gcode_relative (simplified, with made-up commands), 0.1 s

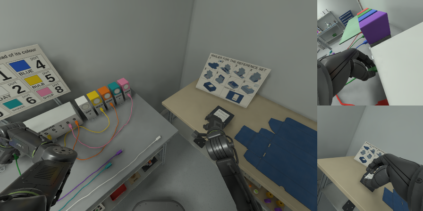R 465 -232 1015, 52 2 -85, 76 -48 45, 21, tips 13 22 104, 20 56 106, 5 57 105, -8 34 56, -18 33 50. L 344 702 905, 16 19 -97, 76 -65 0, 7, tips 11 -30 104, 20 -48 106, 6 -51 105, -8 -36 47, -18 -35 43. Base. Head 0 48. Camera 130 0 1513, 67 0 -74, 0 -100 0

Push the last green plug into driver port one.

T1 G91 G1 X0.3 Y0.0 Z-0.2 A0.0 B0.0 C0.0 S21.4
T2 G91 G1 X0.0 Y0.0 Z0.0 A0.0 B0.0 C0.0 S0.0
T2 M100 (thumb) 1.0 -3.9 -2.8
T2 M100 (index) -0.2 2.5 -0.6
T2 M100 (middle) -0.4 1.9 -1.3
